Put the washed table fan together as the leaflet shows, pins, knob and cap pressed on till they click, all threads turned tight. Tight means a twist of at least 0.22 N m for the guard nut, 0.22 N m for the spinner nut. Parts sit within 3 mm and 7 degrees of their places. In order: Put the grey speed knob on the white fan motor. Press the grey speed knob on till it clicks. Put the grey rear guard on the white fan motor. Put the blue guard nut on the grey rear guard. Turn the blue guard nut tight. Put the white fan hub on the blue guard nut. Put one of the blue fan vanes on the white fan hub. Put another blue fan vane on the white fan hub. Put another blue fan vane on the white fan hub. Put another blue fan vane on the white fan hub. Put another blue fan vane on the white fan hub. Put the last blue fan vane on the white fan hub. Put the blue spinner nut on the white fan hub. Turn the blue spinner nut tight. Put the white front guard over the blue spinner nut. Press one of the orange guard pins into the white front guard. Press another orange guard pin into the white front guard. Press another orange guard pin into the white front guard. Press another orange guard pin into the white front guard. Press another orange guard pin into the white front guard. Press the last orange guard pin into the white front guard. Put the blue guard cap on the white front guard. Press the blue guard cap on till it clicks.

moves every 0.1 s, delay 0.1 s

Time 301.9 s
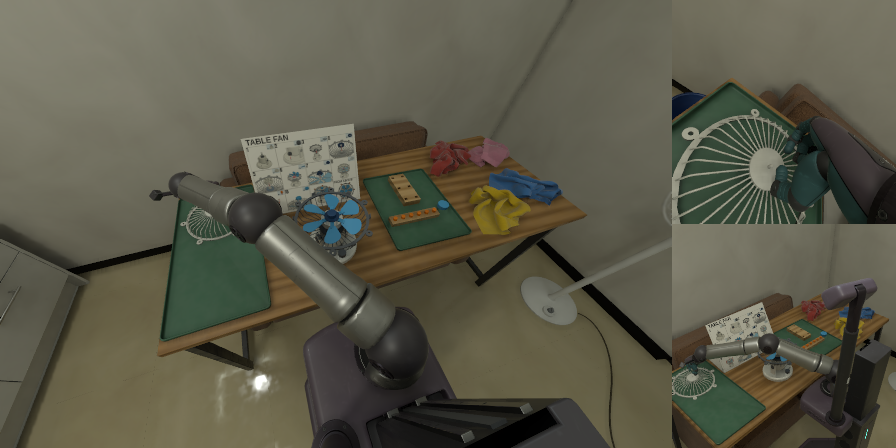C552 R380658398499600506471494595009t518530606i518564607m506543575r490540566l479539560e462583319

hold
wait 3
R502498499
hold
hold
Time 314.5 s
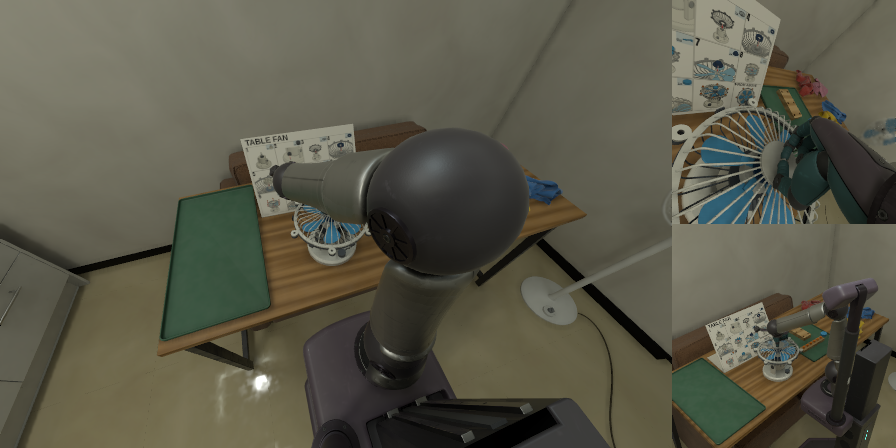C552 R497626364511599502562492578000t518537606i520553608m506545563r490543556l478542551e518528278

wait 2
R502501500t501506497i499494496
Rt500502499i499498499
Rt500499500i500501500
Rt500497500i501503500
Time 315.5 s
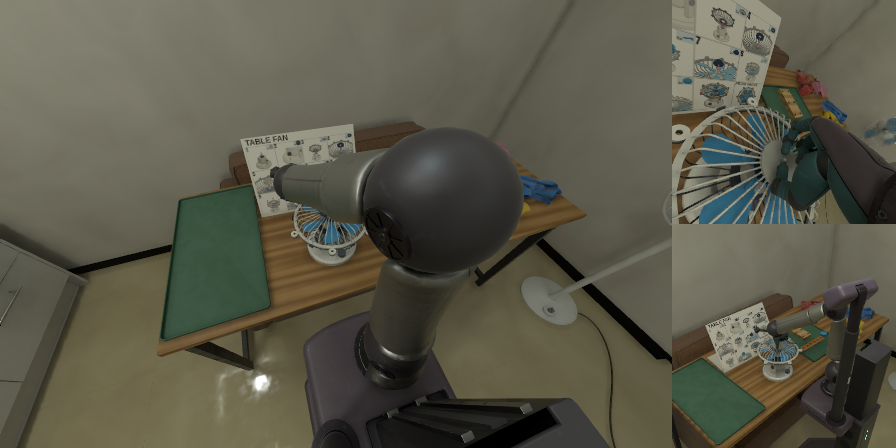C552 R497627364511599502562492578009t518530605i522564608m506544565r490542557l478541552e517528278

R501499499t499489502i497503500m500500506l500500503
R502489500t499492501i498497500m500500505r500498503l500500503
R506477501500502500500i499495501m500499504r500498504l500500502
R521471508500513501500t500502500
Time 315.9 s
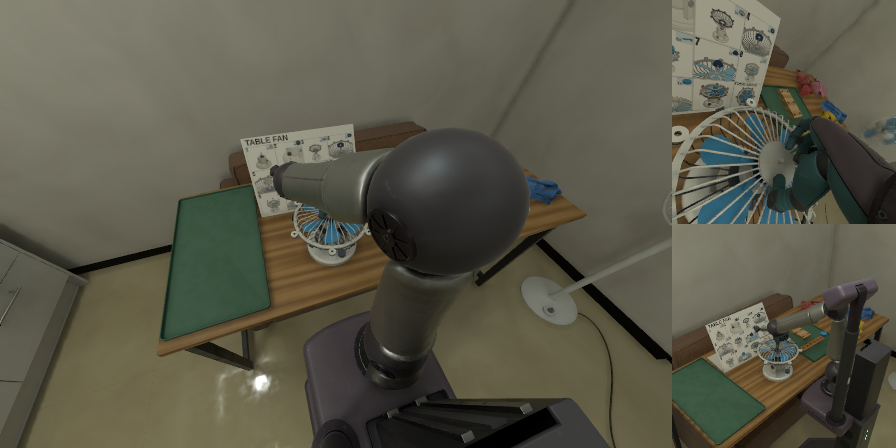C552 R498625364511599502562492578024t517518607i518570607m506544573r490540562l478540557e518528278

R539474515500525502500t501508499r500500502
R553488522500535502500t501508500l500500501
R559502525501540502500t500506500r500501501
R560515525501542502500
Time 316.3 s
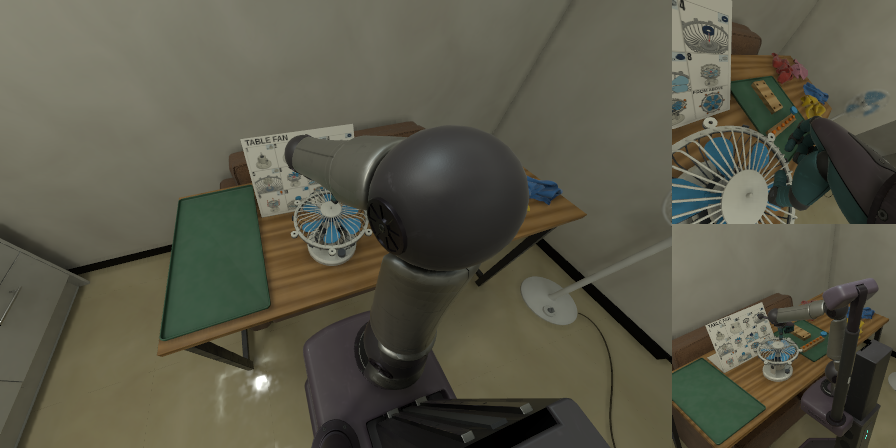C552 R510618369509600499583494556016t517524606i517568608m506543574r490540565l478540558e518528279

R560523524502542502500l501499501e464515546
R557530522502540501500
R555534521502537501500
R552539520502534501500
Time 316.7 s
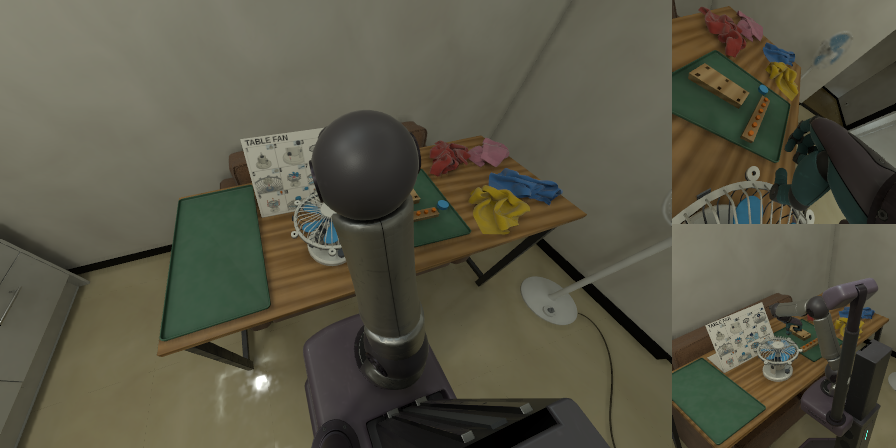C552 R531626378505600497600495508014t517526606i517568608m506543574r490540566l479539560e506533294

R549543519502532501500
R545548517502528500500
R541551515502525500500
R535553513502519500500
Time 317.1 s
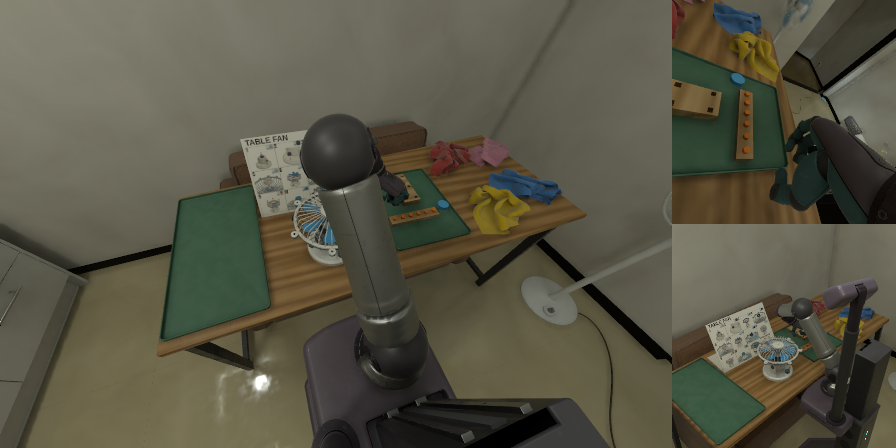C552 R549644385503600497594496467014t517526606i517568608m506543574r490540566l479539560e501548320

R529553511502515500500
R520547507501509500500
R513537504501505500500
R507522502
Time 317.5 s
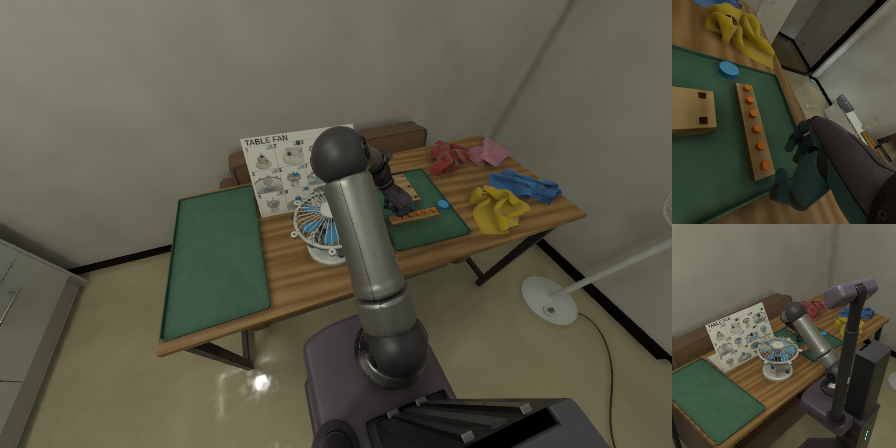C552 R557660388503600498589496454014t517526606i517568608m506543574r490540566l479539560e502557331

R503510500
hold
hold
hold
hold
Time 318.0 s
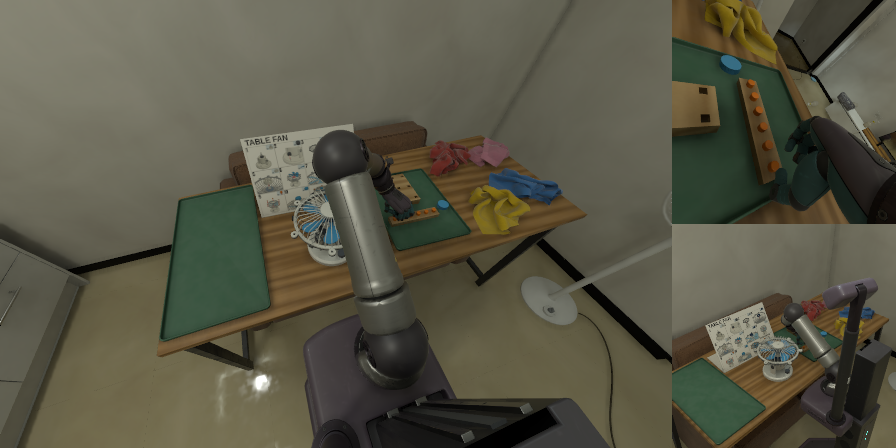C552 R558664389503600498589497454014t517526606i517568608m506543574r490540566l479539560e502561335

hold
R500499499
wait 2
R499508499
R498516498
R498521498
R500518498
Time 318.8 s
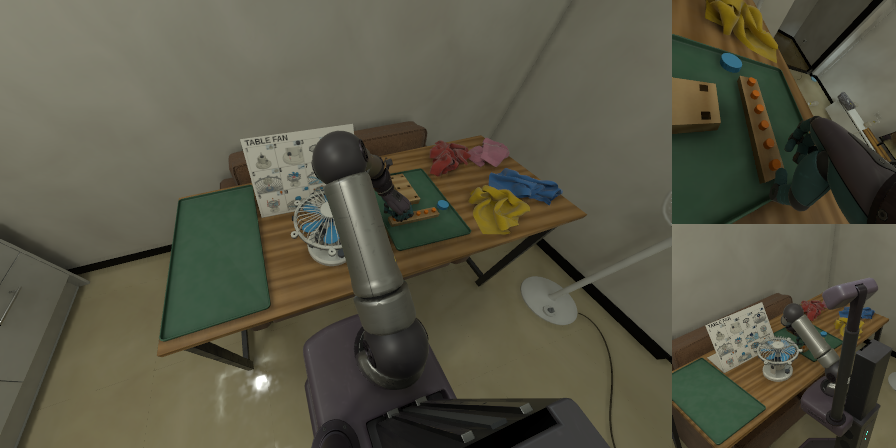C552 R557666389503600498589497454014t517526606i517568608m506543574r490540566l479539560e501562336

R501511499
R501505499
hold
hold
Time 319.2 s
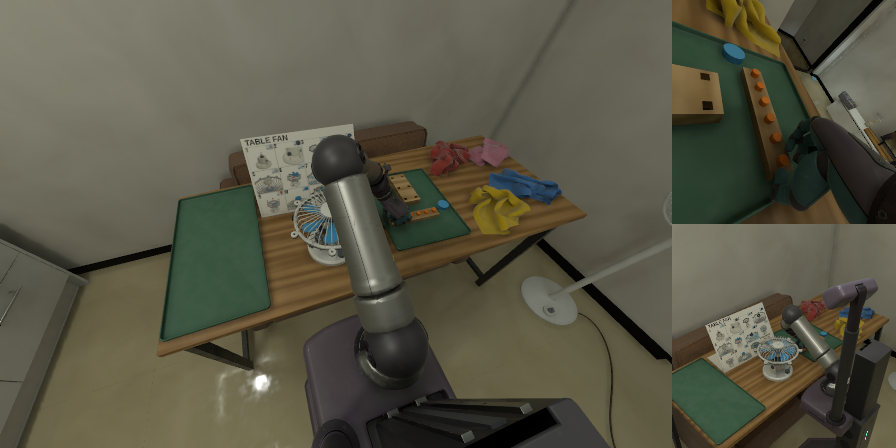C552 R557671388503600498589497454014t517526606i517568608m506543574r490540566l479539560e501565337

hold
Rt501504500i501495500
hold
Ri501495500
Rt500502500i500495500
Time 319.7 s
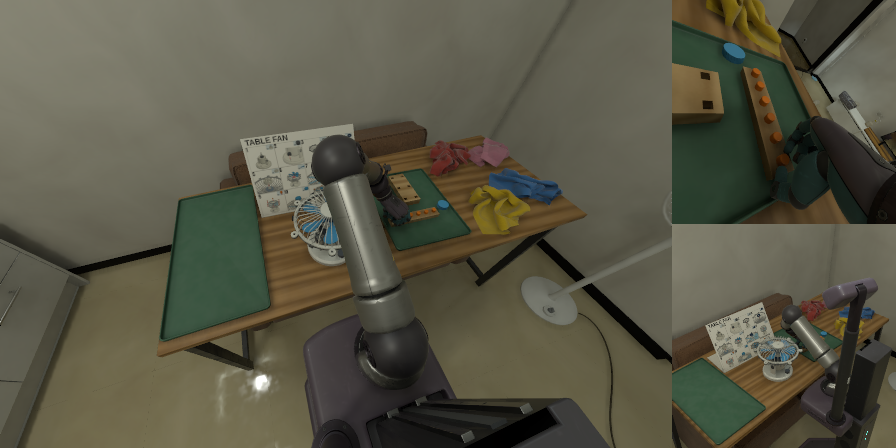C552 R557671388503600498589497454009t517529607i518564608m506543574r490540566l479539560e501565337

Rt500502500i500495500
Rt500498500i501495500
Rt500496500i501494500
Rt500501499i500498499
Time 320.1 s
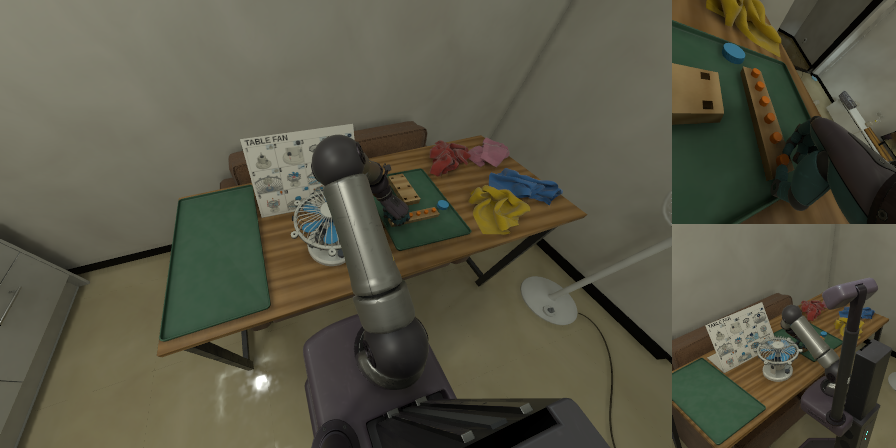C552 R557671388503600498589497454006t517530607i518559608m506543574r490540566l479539560e501565337

Rt500506498i500497497m500500498r500500498l500500498
Rt501509497i501495496m500500497r500500497
Rm500500497l501500497
Rt501507497i502492496m500500497r500500497
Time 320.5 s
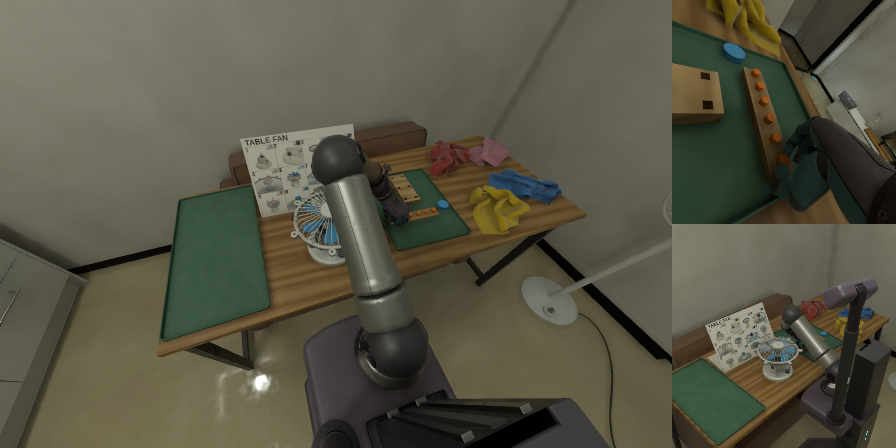C552 R557671388503600498589497454003t518532606i518558608m507543572r490540564l479539558e501565337

R500494499t500507497m500500497r500500497l501501497
R500485499m500500497
R501472497m500500497r500500497l500500498e505483488
R502460492m500500497l500500498
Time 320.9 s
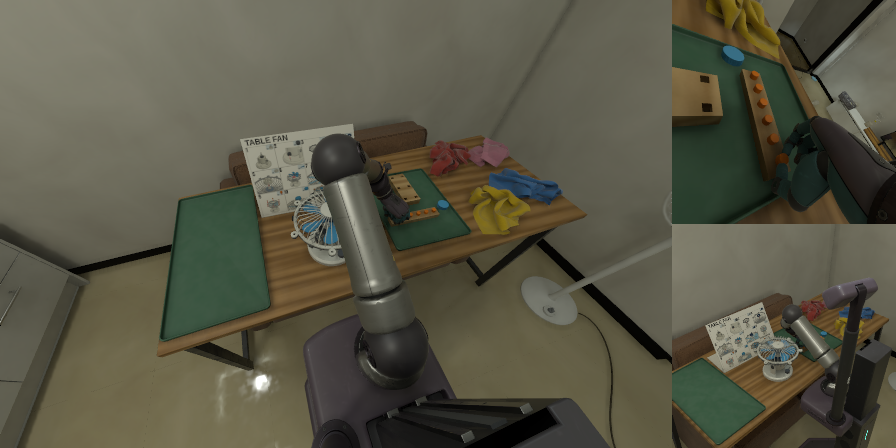C552 R557669388503600498589497454003t518533606i519558608m507543568r490540560l479540555e501564336

R501451484500499500500m500500497r500501497l500500498
R498445476500497500500
R492445469500495500500m500501498l500501498
R485448463499493500500m500501498r499501499
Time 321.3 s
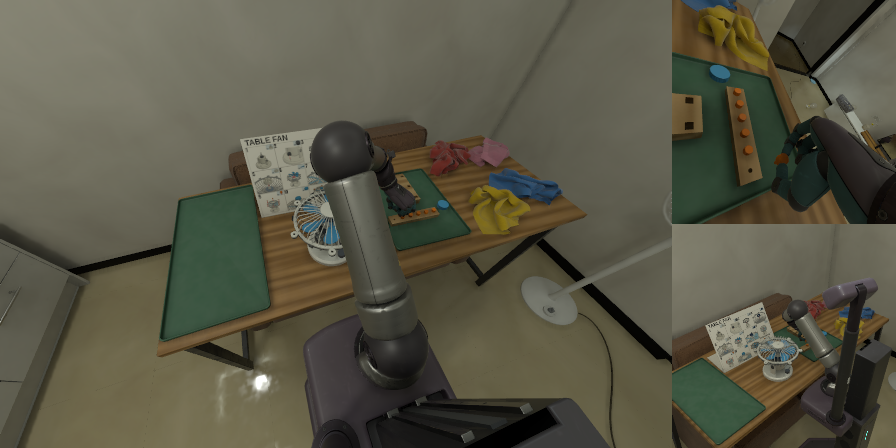C552 R557651383503600499590497456003t518533607i519558608m507543565r491541558l479540553e502553327

R479453460499492500500
R473457458499491500500
R468462456500490500500m500501499r500501499l500501499
R464467455500489500500
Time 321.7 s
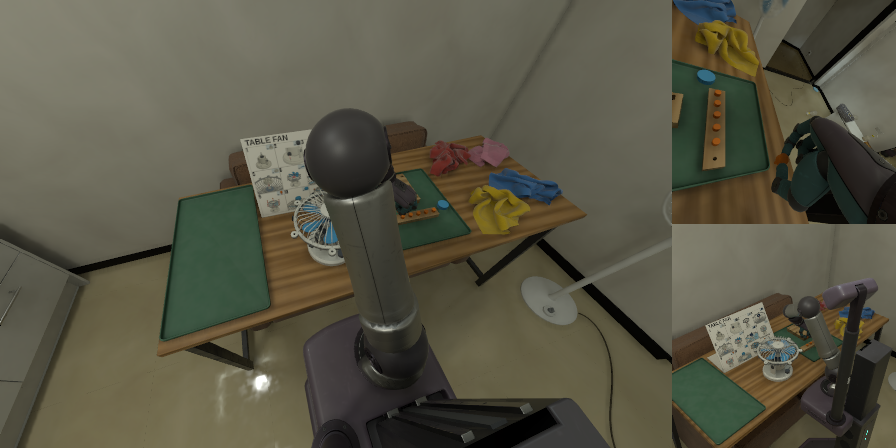C552 R549635369503600499594497465003t518533607i519558608m507544563r490542557l478541551e503539306

R461472455500489500500
R458477455499489500500
R455481456499488500500
R453485457499488500500
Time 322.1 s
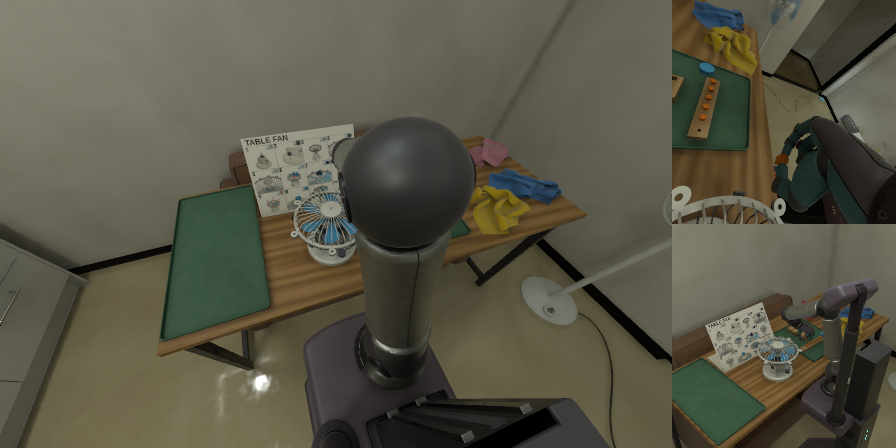C552 R535625353503600500598497478004t518533607i519558608m507545562r490542556l478542550e513530284

R451489458500488500500
R448494460499488500500
R446500464499489500500
R444507469499490501500
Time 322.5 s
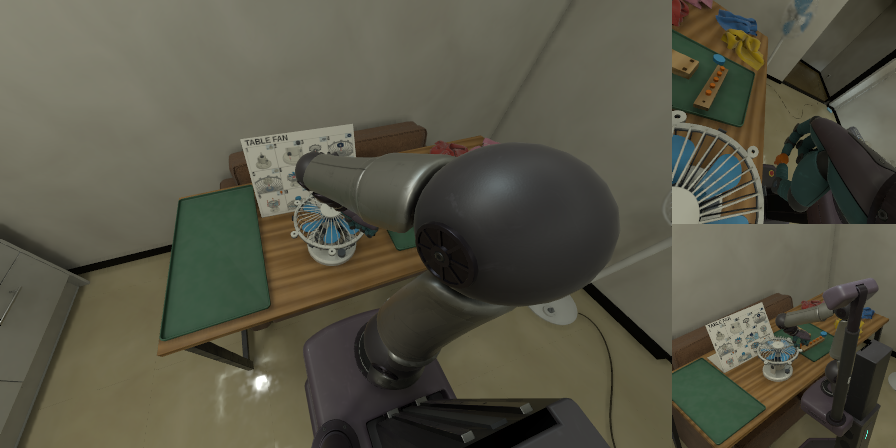C552 R517621339504600500600496493004t518533607i519558608m507545562r490542556l478542550e525528273

R448514476499492501500
R457518486499494501500
R470516494
R485510498
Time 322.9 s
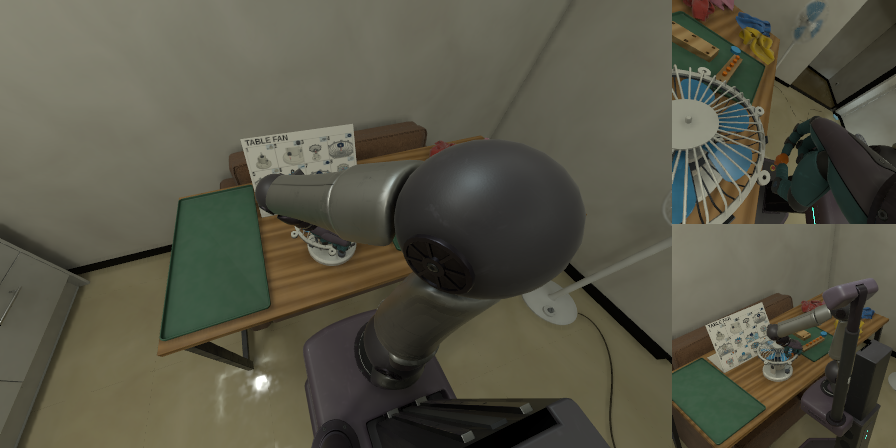C552 R500626331504600500600496503004t518533607i519558608m507545562r490542556l478542550e522528274

hold
hold
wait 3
R501500501
hold
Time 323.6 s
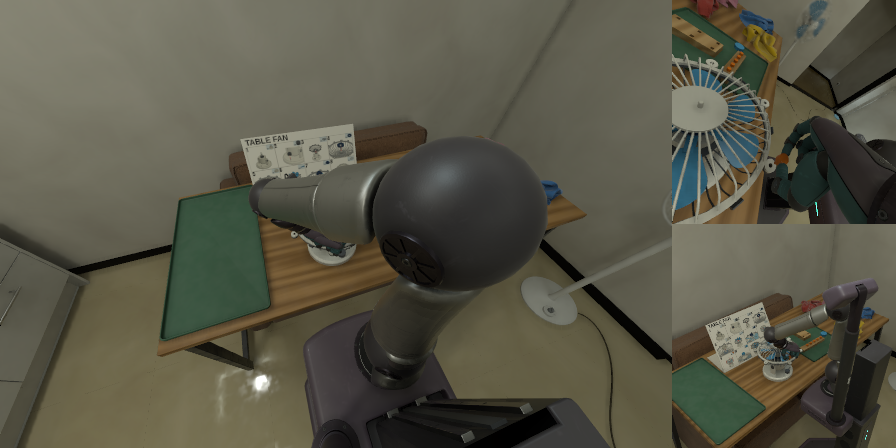C552 R497628331503600499600497503004t518533607i519558608m507545562r490542556l478542550e519528275

hold
hold
R502502499t501509495i501489494m500500501l500500501
R502505498t501516491i502483489m500499502r500500501
R502508498t502521487i504478485m500499501
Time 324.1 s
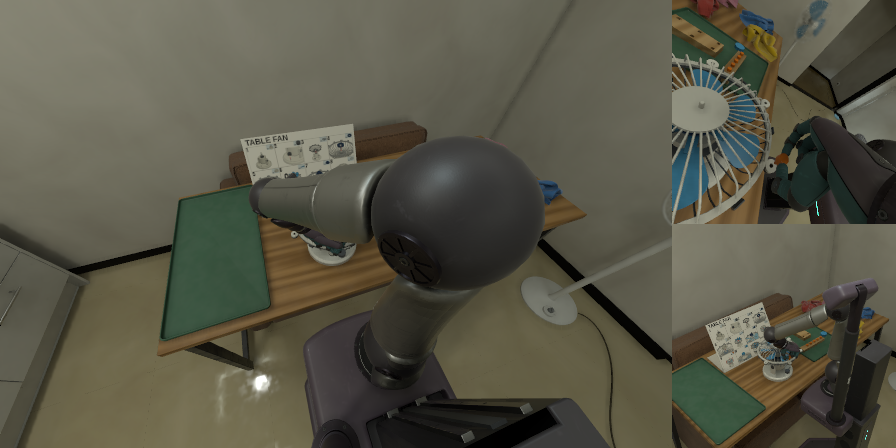C552 R497628331503600499600497503004t518533606i519558608m507545562r490542556l478542551e518528275

R501509498r500501500
R501508499t502522486i504477484
R501508499m500501499
R501508500
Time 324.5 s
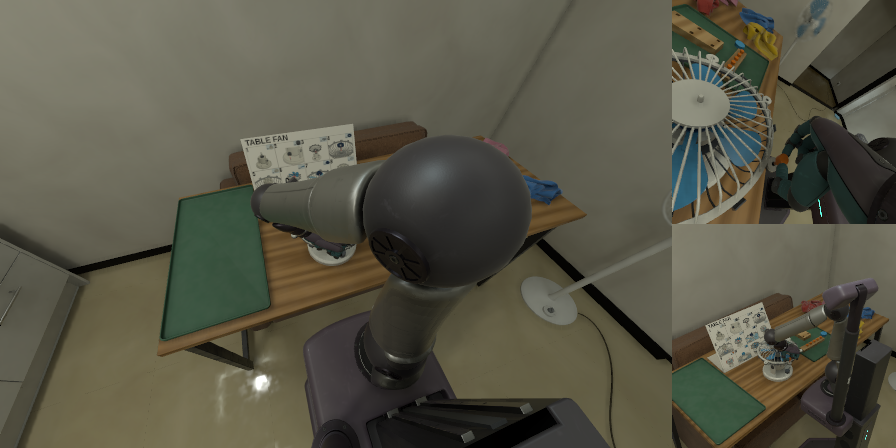C552 R497631331503600499600497503003t518533607i518558609m507544564r490543557l478542551e517528276

R502509500
R501509500
R501511500
R501509500
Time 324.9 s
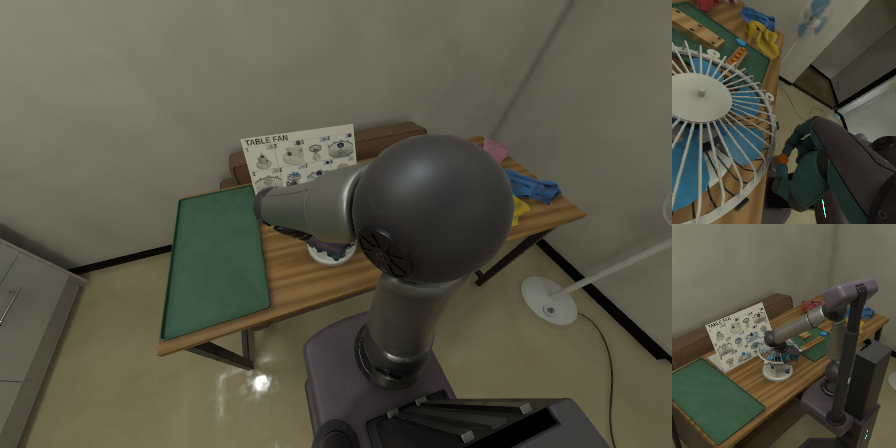C552 R497634331503600499600497503003t518533607i519558609m507545563r490543556l478542551e515529277

R501510501
R501511501500500500500
R501509502
hold
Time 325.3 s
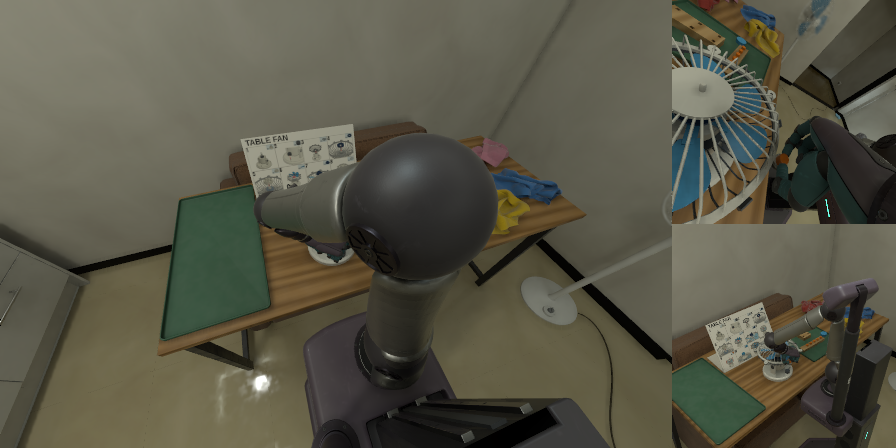C552 R497636331503600500600497503004t518533607i519558609m507545563r490543556l478542551e513529278

hold
R501505501
R502503500
R502500500
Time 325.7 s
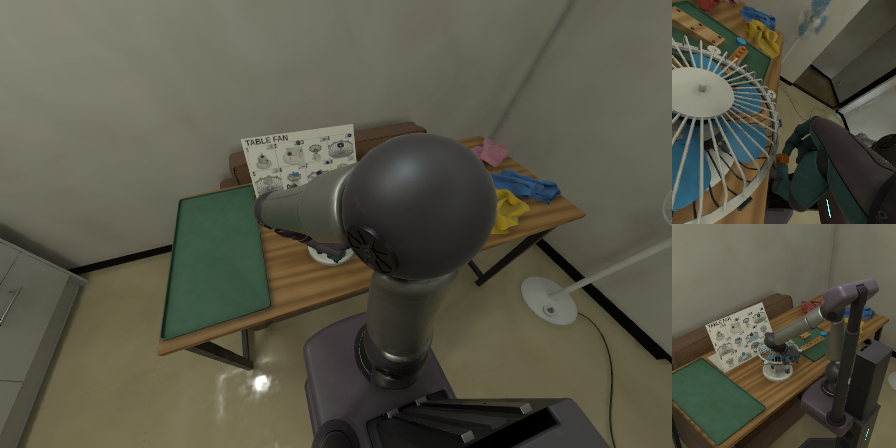C552 R497636331503600500600497503004t517533607i519558609m507545563r490543556l478542551e513529278

R501498500
R501498500t503523485l500500499
hold
hold
R501498500t502518489i503482488
